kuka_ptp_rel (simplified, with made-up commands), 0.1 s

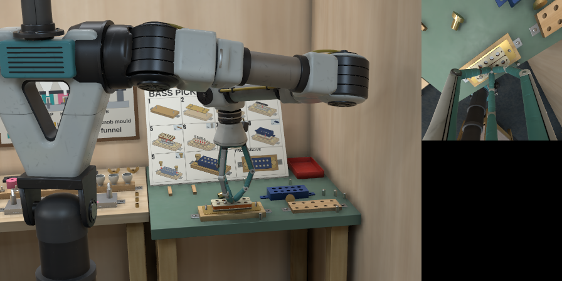R joints 64 71 -85 131 70 -81 -158, 422 -303 51, 1 -1 -100, -77 -63 0, 4, tips 0 -9 199, 8 4 198, -7 4 198. Torso joints 439. Base. Camera -1154 -473 653, 95 13 -27, 13 -99 -3

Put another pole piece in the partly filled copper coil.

GRIP(2.1)
